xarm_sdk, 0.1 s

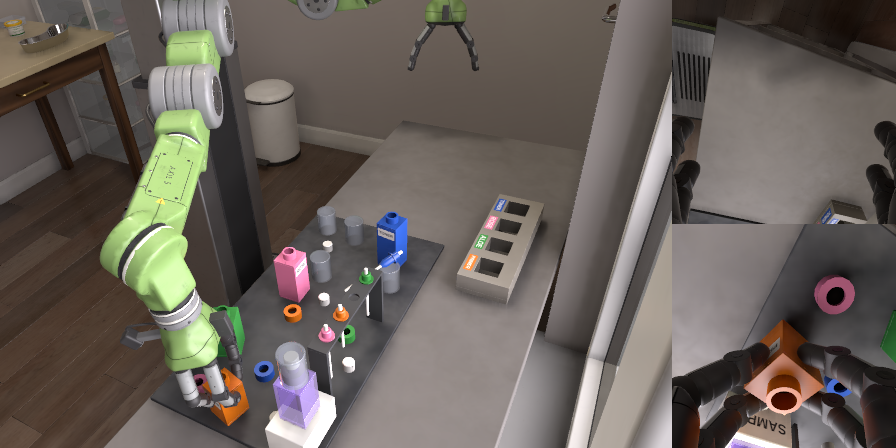R 304 -668 812, 16 7 -99, -38 93 0, 19, tips 19 -17 146, 18 18 146, -18 17 146, -18 -17 146. L 427 232 945, 3 -17 -99, 99 17 0, 126, tips 18 74 147, 18 -74 147, -18 -74 147, -18 74 147. Base. Camera 662 -1070 1453, -31 74 -59, 94 34 -6
right.set_servo_cartesian([304.4, -667.9, 811.7, 179.8, 9.8, -158.0])
right.set_gripper_position(126)
right.move_thumb(19.0, -17.2, 145.8)
right.move_index(18.4, 17.5, 145.7)
right.move_middle(-18.4, 17.1, 145.6)
right.move_ring(-18.4, -17.3, 145.7)
left.set_servo_cartesian([427.3, 231.8, 944.8, 179.9, 9.8, 99.9])
left.set_gripper_position(850)
left.move_thumb(18.4, 74.0, 146.6)
left.move_index(18.4, -74.1, 146.5)
left.move_middle(-18.4, -74.1, 146.5)
left.move_ring(-18.4, 74.1, 146.5)
base.move(0.0, 0.0, 0.0)

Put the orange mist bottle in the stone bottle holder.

right.set_servo_cartesian([305.5, -666.9, 824.5, 179.7, 9.8, -158.5])
right.set_gripper_position(26)
right.move_thumb(18.6, -3.0, 139.8)
right.move_index(18.4, -4.3, 135.6)
right.move_middle(-18.4, -3.7, 136.0)
right.move_ring(-18.4, 4.3, 135.7)
base.move(0.2, 0.0, 0.0)
